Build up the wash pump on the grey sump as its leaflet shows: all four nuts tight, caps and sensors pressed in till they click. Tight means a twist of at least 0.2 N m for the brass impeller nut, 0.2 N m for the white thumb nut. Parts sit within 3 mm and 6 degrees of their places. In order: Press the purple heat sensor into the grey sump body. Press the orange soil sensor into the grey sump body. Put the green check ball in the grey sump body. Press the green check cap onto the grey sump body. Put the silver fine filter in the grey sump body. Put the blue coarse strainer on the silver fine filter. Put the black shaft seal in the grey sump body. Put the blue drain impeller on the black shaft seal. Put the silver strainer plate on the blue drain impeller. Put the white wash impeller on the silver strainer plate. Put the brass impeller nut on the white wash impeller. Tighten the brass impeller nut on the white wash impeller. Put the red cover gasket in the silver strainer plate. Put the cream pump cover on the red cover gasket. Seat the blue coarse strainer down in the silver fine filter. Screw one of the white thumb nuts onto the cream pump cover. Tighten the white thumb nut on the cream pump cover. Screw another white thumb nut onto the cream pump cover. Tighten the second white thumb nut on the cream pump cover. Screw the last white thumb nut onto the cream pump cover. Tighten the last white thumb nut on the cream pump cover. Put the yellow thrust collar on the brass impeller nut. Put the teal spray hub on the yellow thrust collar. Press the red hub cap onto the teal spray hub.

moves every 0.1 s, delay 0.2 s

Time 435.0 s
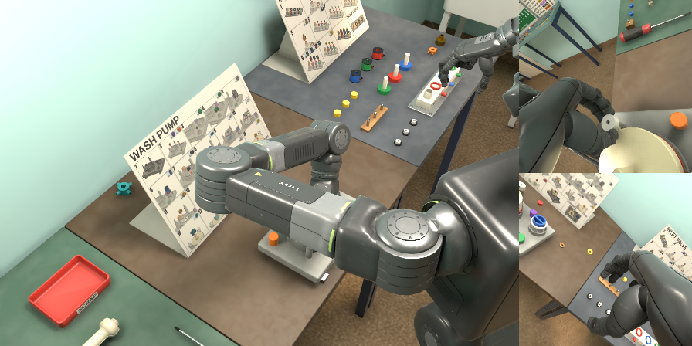C547 R622697508500600500410500544062t515509624i524585626m506585625r490540566l478539560e709681473 L533745436501600500528500596018t516470624i524436625m506438625r490457556l478458551e489673413

L499499500501474501500t500502500m500499500
L499500500501453500500t500502500i500499500m500498500
L499500499500444500500t500503500i500498500m500498500e483505472
L499500499500444500500t500505500i499495499m500494499r500502502l500501502
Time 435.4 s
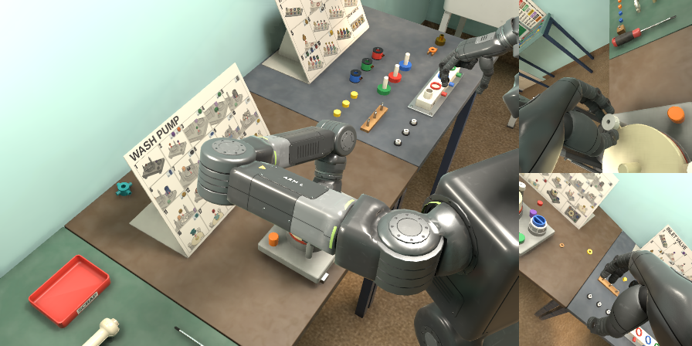C547 R622697508500600500410500544062t515509624i524585626m506585625r490540566l478539560e709682473 L533745437500600500503500600022t516472624i524434626m506435626r490457556l478458551e487673411

L499499499501444500500i499495499r500501504l500501503
L500500498501444499500t499503500i500497500m501496500r500503505l501502506e481502457
L500499498501444499500r500501506l500501503
L499499498501445499500
